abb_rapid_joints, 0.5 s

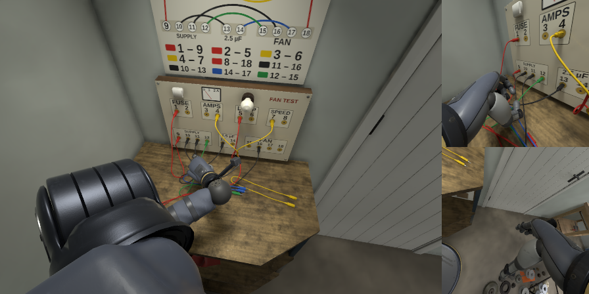R joints -9 4 -6 139 0 -101 1, 360 -192 160, -14 -6 -99, 98 10 -14, 96, tips 15 -12 123, 21 106 124, 4 106 125, -13 107 122, -28 104 102. L joints -18 21 -1 115 -47 -88 118, 375 477 120, 46 44 -77, 25 -90 -37, 7, tips 18 -31 106, 18 -63 108, 6 -43 74, -10 -40 66, -22 -39 59. Torso joints 814. Base. Head 49 46. Camera 101 62 727, 46 53 -72, 76 -65 0
T_ROB_R: MoveAbsJ [-9.2,3.8,-6.1,139.1,0.1,-100.8,0.6], vmax, fine, tool0;
T_ROB_R: g_MoveTo 96.0;
T_ROB_R: Set_thumb [15.0,-12.1,123.1];
T_ROB_R: Set_index [21.1,105.7,124.2];
T_ROB_R: Set_middle [4.0,106.3,125.3];
T_ROB_R: Set_ring [-12.5,106.7,121.6];
T_ROB_R: Set_little [-28.1,104.4,102.2];
T_ROB_L: MoveAbsJ [-18.2,20.5,-0.9,115.1,-47.4,-88.0,118.0], vmax, fine, tool0;
T_ROB_L: g_MoveTo 7.0;
T_ROB_L: Set_thumb [17.7,-31.0,106.3];
T_ROB_L: Set_index [17.8,-62.7,107.6];
T_ROB_L: Set_middle [6.4,-43.4,73.7];
T_ROB_L: Set_ring [-9.7,-39.9,65.7];
T_ROB_L: Set_little [-21.7,-39.4,59.4];
Set_torso [814.4];
Set_base [0.0,0.0,0.0];
Set_head [49.3,45.8];

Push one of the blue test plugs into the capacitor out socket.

T_ROB_R: MoveAbsJ [-9.1,3.8,-6.1,139.0,0.1,-100.7,0.6], vmax, fine, tool0;
T_ROB_R: Set_thumb [14.9,-12.0,123.1];
T_ROB_R: Set_ring [-12.6,106.7,121.6];
T_ROB_L: MoveAbsJ [-33.9,33.3,0.7,126.6,-27.2,-66.9,113.0], vmax, fine, tool0;
T_ROB_L: Set_thumb [17.8,-30.7,106.8];
T_ROB_L: Set_index [17.7,-62.4,107.5];
T_ROB_L: Set_middle [6.4,-43.6,73.2];
T_ROB_L: Set_little [-21.6,-39.4,59.5];
Set_base [0.1,0.0,0.0];
Set_head [49.1,45.7];
